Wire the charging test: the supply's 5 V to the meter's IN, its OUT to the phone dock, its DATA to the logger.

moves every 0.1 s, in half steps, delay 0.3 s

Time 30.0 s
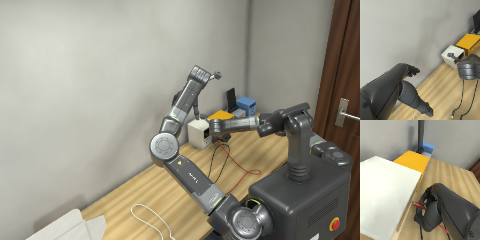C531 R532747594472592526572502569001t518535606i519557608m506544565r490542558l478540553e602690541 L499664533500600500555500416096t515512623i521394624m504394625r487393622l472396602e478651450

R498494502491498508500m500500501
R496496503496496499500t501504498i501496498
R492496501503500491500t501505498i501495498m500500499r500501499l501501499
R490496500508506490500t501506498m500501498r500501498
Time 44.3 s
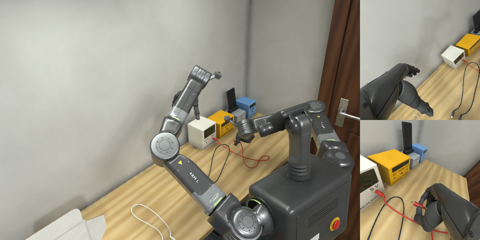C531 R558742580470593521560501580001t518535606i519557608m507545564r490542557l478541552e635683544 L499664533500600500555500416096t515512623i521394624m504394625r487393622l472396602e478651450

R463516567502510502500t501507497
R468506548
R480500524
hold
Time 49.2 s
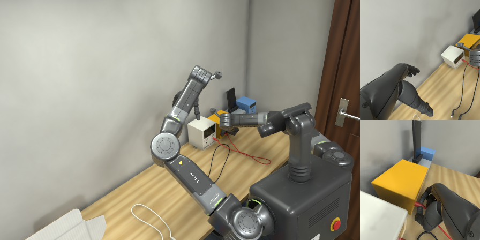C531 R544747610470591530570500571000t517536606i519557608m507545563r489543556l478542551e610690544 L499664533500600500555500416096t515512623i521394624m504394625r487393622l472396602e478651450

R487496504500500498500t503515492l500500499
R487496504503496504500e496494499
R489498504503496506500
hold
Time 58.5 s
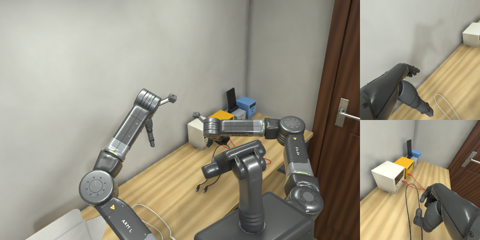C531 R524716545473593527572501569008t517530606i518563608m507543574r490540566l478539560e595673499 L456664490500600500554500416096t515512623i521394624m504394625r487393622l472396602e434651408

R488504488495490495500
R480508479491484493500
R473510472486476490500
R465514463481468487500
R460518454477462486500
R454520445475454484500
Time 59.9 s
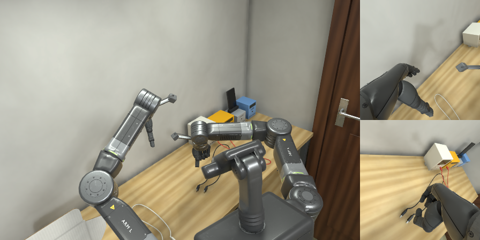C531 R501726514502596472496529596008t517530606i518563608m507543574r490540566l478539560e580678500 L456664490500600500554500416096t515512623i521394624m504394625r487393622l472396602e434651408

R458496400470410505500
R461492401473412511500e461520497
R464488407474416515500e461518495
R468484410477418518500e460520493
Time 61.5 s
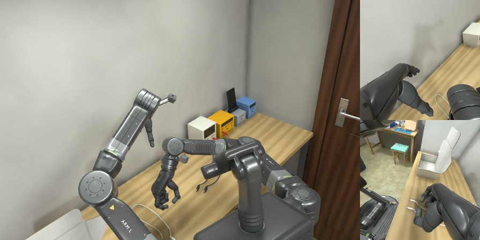C531 R476716451529592473421507439008t517530606i518563608m507543574r490540566l478539560e553692496 L456664490500600500554500416096t515512623i521394624m504394625r487393622l472396602e434651408

R502496498500498502500
hold
hold
hold
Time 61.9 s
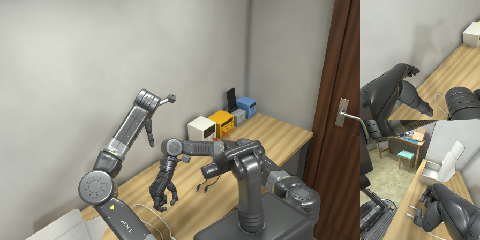C531 R475715448525593472425500434008t517530606i518563608m507543574r490540566l478539560e552693495 L456664490500600500554500416096t515512623i521394624m504394625r487393622l472396602e434651408

hold
hold
R502500500
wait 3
R502520500
R502546500
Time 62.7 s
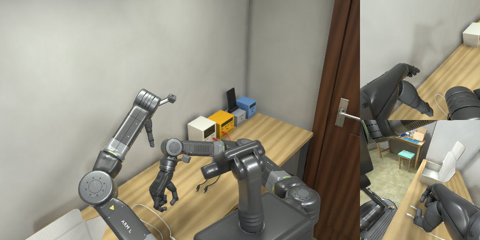C531 R475716449525593472426500433008t517530606i518563608m507543574r490540566l478539560e552693495 L456664490500600500554500416096t515512623i521394624m504394625r487393622l472396602e434651408

R504574497498500498500
R502590498e512546498
R502596498
R502590500
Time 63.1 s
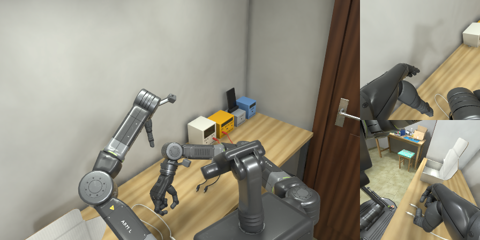C531 R476722449525593472426500433008t517530606i518563608m507543574r490540566l478539560e553696495 L456664490500600500554500416096t515512623i521394624m504394625r487393622l472396602e434651408

R502572498
R502552500
R502528498
hold
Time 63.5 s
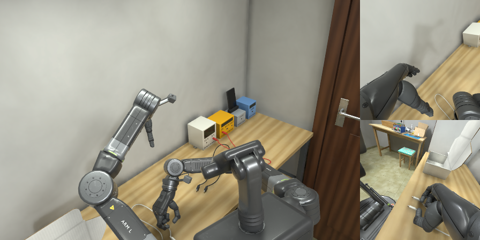C531 R476743449526592471426500433008t517530606i518563608m507543574r490540566l478539560e555708494 L456664490500600500554500416096t515512623i521394624m504394625r487393622l472396602e434651408

hold
hold
R497512496
R494526491502502502500
R494532489
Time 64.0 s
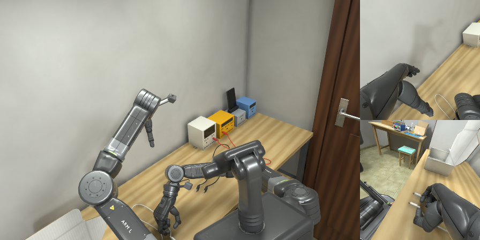C531 R476747448525592472425500433008t517530606i518563608m507543574r490540566l478539560e555711493 L456664490500600500554500416096t515512623i521394624m504394625r487393622l472396602e434651408

R495528493500504502500
R497522494
R500514498
R500508498e498498500
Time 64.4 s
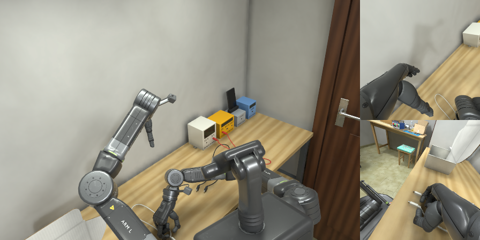C531 R474752447525593472425500434008t517530606i518563608m507543574r490540566l478539560e555713493 L456664490500600500554500416096t515512623i521394624m504394625r487393622l472396602e434651408

hold
hold
R502498500
Rt500505500i500495500
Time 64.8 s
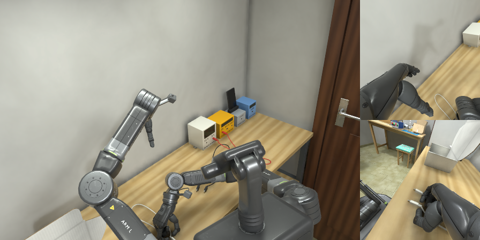C531 R474756447524593472424500435008t517530606i518563608m507543574r490540566l478539560e555714492 L456664490500600500554500416096t515512623i521394624m504394625r487393622l472396602e434651408

hold
Ri500495500
Ri501495500
Rt500501500i501495500
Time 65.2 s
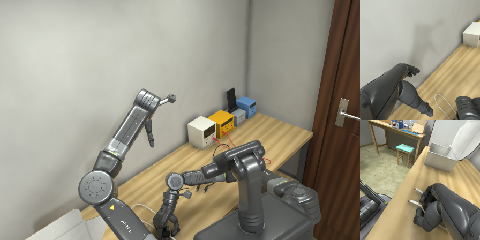C531 R474756447524593472424500435005t517532606i518561608m507543574r490540566l478539560e555714492 L456664490500600500554500416096t515512623i521394624m504394625r487393622l472396602e434651408

Rt500501500i501495499
Rt500502500i500495499
Rt500503500i500499500
Rt500499500
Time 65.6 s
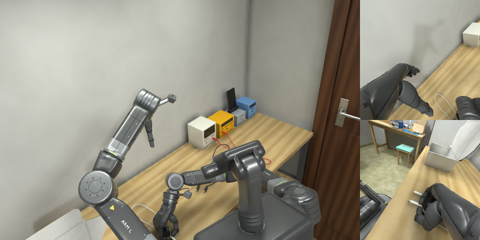C531 R474756447524593472424500435000t517536606i519555608m507543574r490540566l478539560e555714492 L456664490500600500554500416096t515512623i521394624m504394625r487393622l472396602e434651408

Rt501503498i501496498r500500499l500500499
Rt501505497i501493496m500500497r500500497l501500497
Rt501507496i501492495
Ri501493496m500500497r500500497l501501497
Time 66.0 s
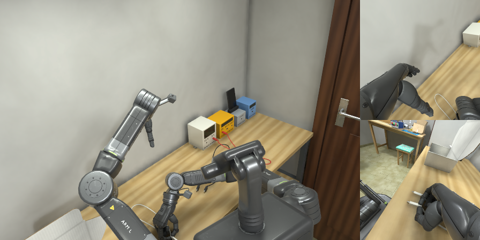C531 R474756447524593472424500435000t517536606i519554608m507543574r490540566l478539560e555714492 L456664490500600500554500416096t515512623i521394624m504394625r487393622l472396602e434651408

Rt501507497m500500497r500500497l501501497
Rm500500497
Rm500500497r500500497l500500498
Rm500500497r500500497l500500498
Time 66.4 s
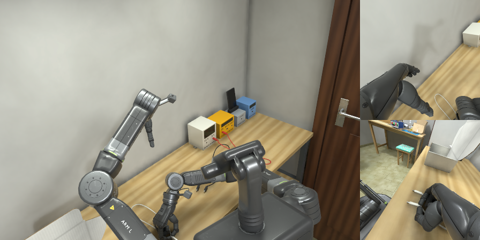C531 R474756447524593472424500435000t517536606i519553608m507543571r490540562l479539556e555714492 L456664490500600500554500416096t515512623i521394624m504394625r487393622l472396602e434651408

R502488500500504500500
R502468502500510500500m500500497r500501498l500501498
R505454505500520500500
R505454507500530500500
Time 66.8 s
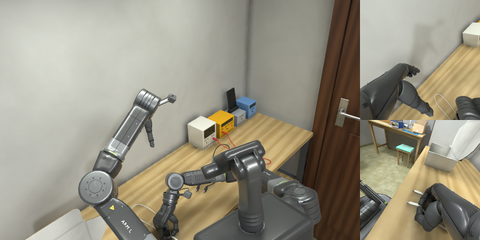C531 R474756447524593471424500435000t517536606i519553608m507543567r490540559l479540553e555714492 L456664490500600500554500416096t515512623i521394624m504394625r487393622l472396602e434651408

R508462511500538500500m500501498r499501499l500501499
R509466515500540500500
R509470515500538500500
R509474515498538498500r500501499
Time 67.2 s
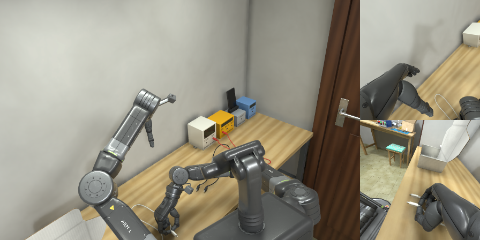C531 R474747448519593468414500449000t517536606i519553608m507544564r491541558l479541552e559711495 L456664490500600500554500416096t515512623i521394624m504394625r487393622l472396602e434651408

R509478517494538499500e539480512
R509480519491538497500
R510482521489536498500
R510482521487536498500
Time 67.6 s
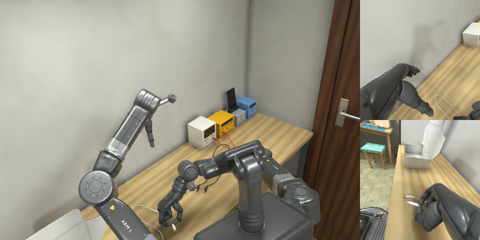C531 R476742452510592463403500475000t517536606i519553608m507544563r490542557l478542551e567707498 L456664490500600500554500416096t515512623i521394624m504394625r487393622l472396602e434651408

R512484522487536498500
R510484523486536500500
R510486525486536500500
R513486526486536502500
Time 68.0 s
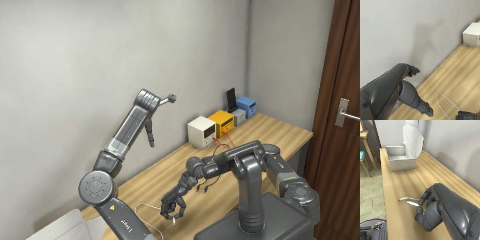C531 R477738456498588453400501505000t517536606i519553608m507544563r490542556l478542551e578704500 L456664490500600500554500416096t515512623i521394624m504394625r487393622l472396602e434651408

R513486528486534502500
R513488528485534505500
R513490530485534505500
R516490532485536505500
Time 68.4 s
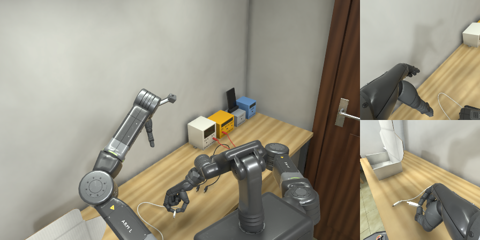C531 R479735462484583446405501530000t517536606i519553608m507544563r490542556l478542551e586704500 L456664490500600500554500416096t515512623i521394624m504394625r487393622l472396602e434651408

R516488536485536507500
R517490538485534509500
R517492542486534511500e545504490
R518492544486534511500
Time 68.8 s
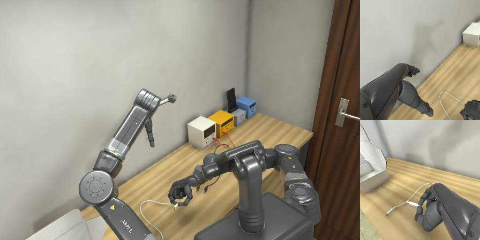C531 R481733468469577444414502550000t517536606i519553608m507544563r490542556l478542551e593705499 L456664490500600500554500416096t515512623i521394624m504394625r487393622l472396602e434651408

R519492550486534511500
R522492555486534513500
R525494565488534514500
R529494576488534514500
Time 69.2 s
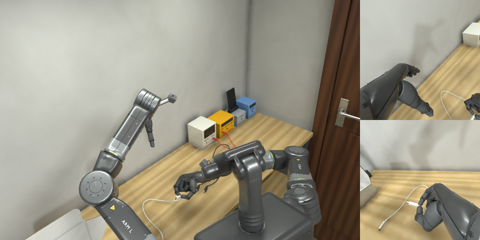C531 R484731477450568446428503570000t517536606i519553608m507544563r490542556l478542551e603707497 L456664490500600500554500416096t515512623i521394624m504394625r487393622l472396602e434651408

R530496582490528514500
R530496578494520511500
R522496557497510507500
R511496527498504502500
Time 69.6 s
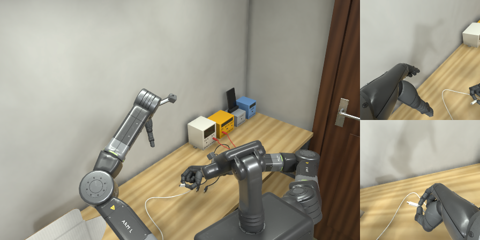C531 R489730493432557455447504585000t517536606i519553608m507544563r490542556l478542551e612709493 L456664490500600500554500416096t515512623i521394624m504394625r487393622l472396602e434651408

R501498504
hold
hold
hold
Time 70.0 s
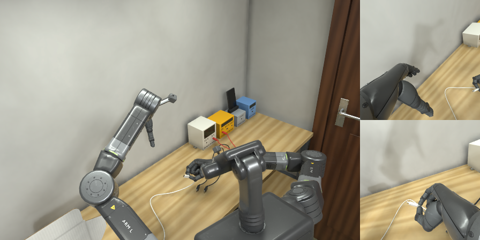C531 R493729503426553458452504588000t517536606i519553608m507544563r490542556l478542551e618709490 L456664490500600500554500416096t515512623i521394624m504394625r487393622l472396602e434651408

hold
R497498494
hold
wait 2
B501497500
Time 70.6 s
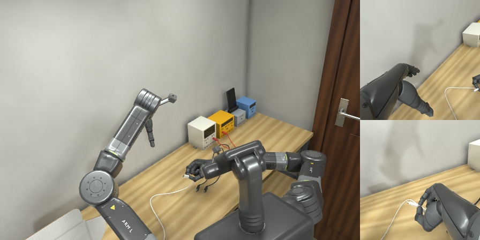C531 R492730502426553458453504588000t517536606i519553608m507544563r490542556l478542551e617709491 L456664490500600500554500416096t515512623i521394624m504394625r487393622l472396602e434651408

B502489500
B504478500
B507466500
B509456500
B510447500
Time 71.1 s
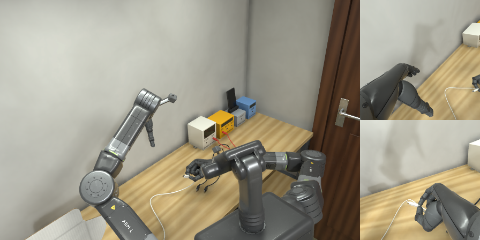C531 R493729503427553458453504588000t517536606i519553608m507544563r490542556l478542551e619709492 L457664491500600500554500416096t515512623i521394624m504394625r487393622l472396602e436651409

B511442500
R502496498 B512441500
B512441500
B511444501
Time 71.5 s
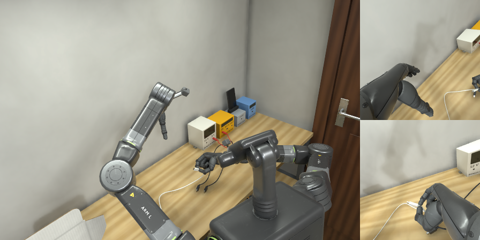C531 R506730516426553458453504588000t517536606i519553608m507544563r490542556l478542551e632709504 L470664504500600500554500416096t515512623i521394624m504394625r487393622l472396602e449651421

B510448501
B509457500
B507467499
B505477500
